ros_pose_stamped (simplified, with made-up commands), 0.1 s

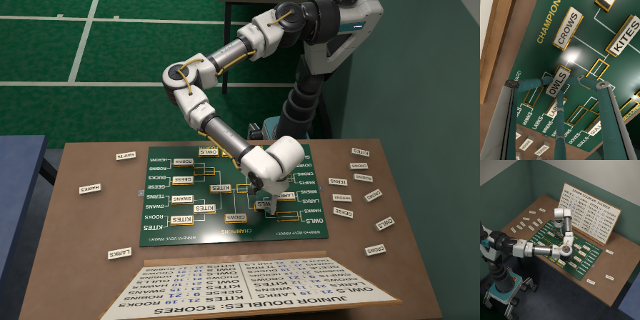R 511 -359 846, 1 0 -100, -98 17 -1, 27, tips 0 -23 200, 16 10 199, -15 9 199. Base. Camera 825 -595 1743, -47 18 -87, 24 97 8
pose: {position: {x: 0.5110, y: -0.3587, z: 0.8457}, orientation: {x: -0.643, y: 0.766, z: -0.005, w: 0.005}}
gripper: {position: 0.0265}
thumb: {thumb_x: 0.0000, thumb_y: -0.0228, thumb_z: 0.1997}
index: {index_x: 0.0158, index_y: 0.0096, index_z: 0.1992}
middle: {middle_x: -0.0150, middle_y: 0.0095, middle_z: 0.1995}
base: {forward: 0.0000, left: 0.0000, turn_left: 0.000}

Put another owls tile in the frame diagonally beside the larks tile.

pose: {position: {x: 0.5108, y: -0.3578, z: 0.8364}, orientation: {x: -0.643, y: 0.766, z: 0.001, w: 0.007}}
gripper: {position: 0.0119}
thumb: {thumb_x: 0.0000, thumb_y: -0.0121, thumb_z: 0.1969}
index: {index_x: 0.0134, index_y: 0.0030, index_z: 0.1978}
middle: {middle_x: -0.0114, middle_y: 0.0021, middle_z: 0.1973}
base: {forward: -0.0001, left: 0.0000, turn_left: 0.000}
